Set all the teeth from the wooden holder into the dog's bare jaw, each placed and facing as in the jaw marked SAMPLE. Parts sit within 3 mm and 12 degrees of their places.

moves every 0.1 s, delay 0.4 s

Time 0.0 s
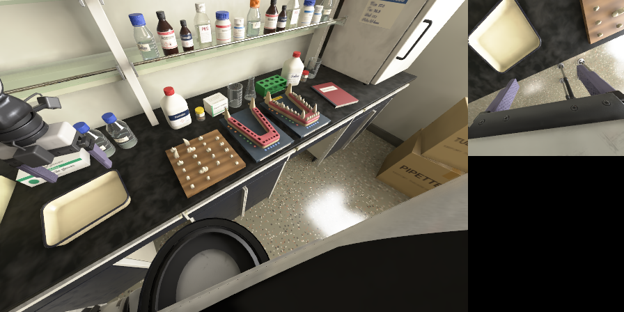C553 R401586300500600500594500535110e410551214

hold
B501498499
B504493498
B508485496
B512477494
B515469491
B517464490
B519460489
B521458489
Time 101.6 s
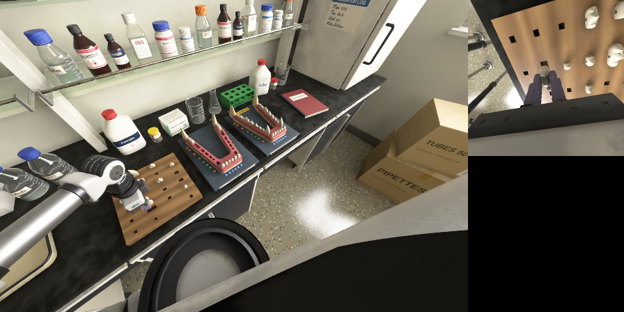C553 R418636299500600500440500580016e408557213

R529501559500533500500
R529500560500533500500
R529500560501533500500
R529500560501533500500
R529500559501533500500
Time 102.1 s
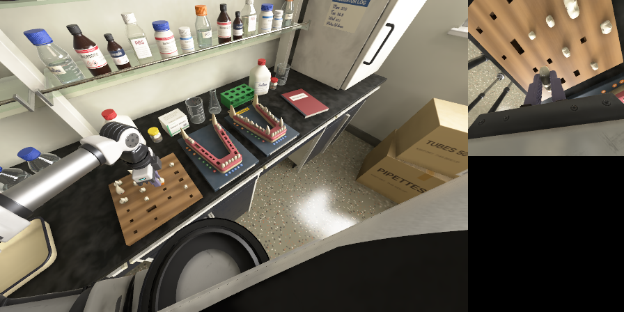C553 R430630325500600499486501599016e402557241

R528499558501533500500
R527500556501532500500
R522501546501526500500
R516503534500519500500
R508503518500511500500
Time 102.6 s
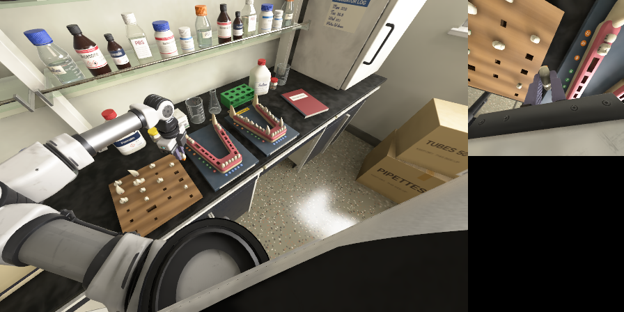C553 R443630352500600499537501593016e405561275

R503504508
hold
hold
hold
hold
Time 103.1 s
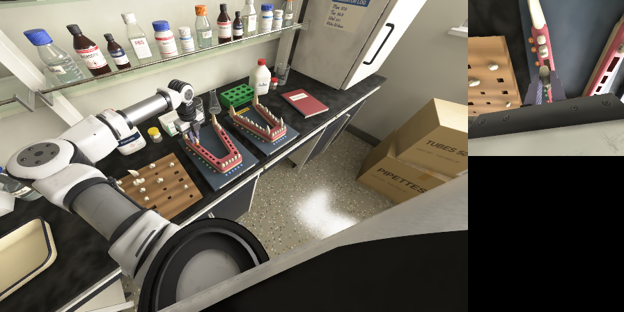C553 R451631370500600499567501574016e412564290

hold
R500506499
R500513499
R500515499
R500512500
R500509500
R501508500
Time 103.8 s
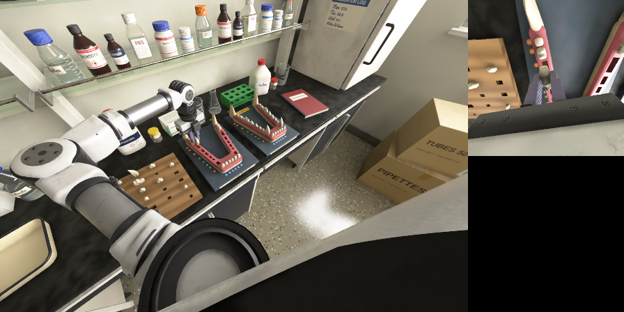C553 R451634370500600499567501574016e411565290

R500507500
R500507500
R500507499500500500500
R500505500
hold
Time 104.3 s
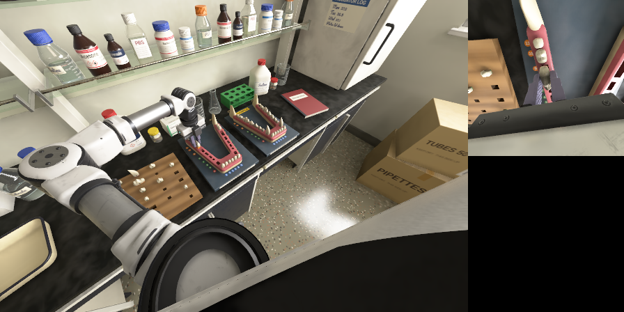C553 R451638370500600499567500574016e411568290

hold
hold
R500500500500500500514
hold
hold
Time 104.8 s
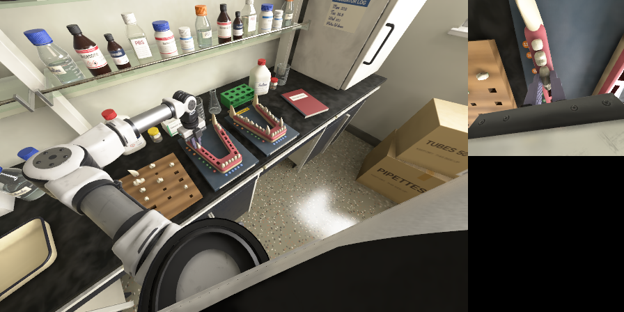C553 R451640370500600500567500574016e411569291

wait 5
R500492499
R500483499
R499472499
R498469498500498500500
R490475492500493500500
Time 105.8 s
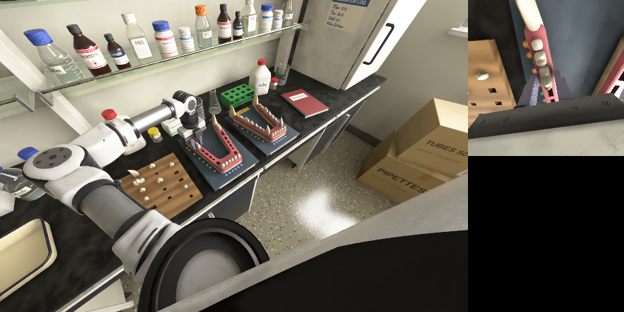C553 R451640370500600499567500574030e411568290

R480485485500486500500
R468494475500477500500
R460497469500471500500
R455500464500468500500
R454500463500467500500
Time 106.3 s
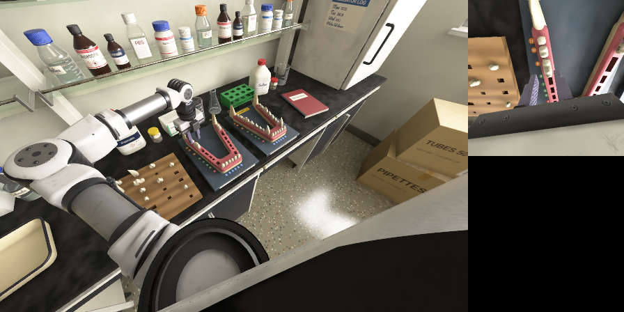C553 R449628367500600500562500578030e410562285

R454500463499466500500
R454500464499466500500
R454500464500467500500
R453501464500467500500
R454503464500467500500
